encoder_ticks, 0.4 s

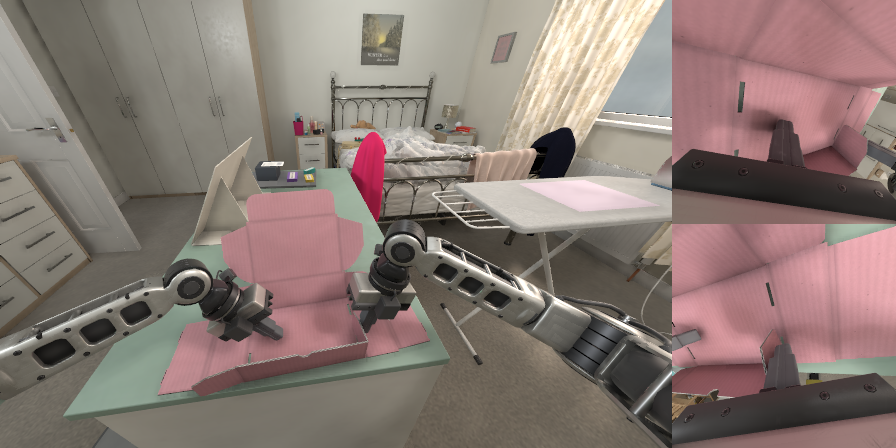R joints 48 37 -53 112 70 -96 58, 394 -108 42, -2 25 -97, 5 -97 -25, 0. L joints 54 44 -69 105 83 -64 55, 420 73 16, 3 -54 -84, 3 -84 54, 0. Torso joints 363. Base. Head -8 32. Camera 127 -13 458, 84 -12 -53, -14 -99 0
2592,2469,1449,3321,2846,951,2708,0,2665,2546,1268,3244,2987,1318,2670,0,363,0,0,2048,1957,2413

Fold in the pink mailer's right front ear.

2640,2376,1367,3332,2800,905,2826,0,2658,2538,1260,3231,2980,1321,2665,1,364,0,0,2048,1957,2413
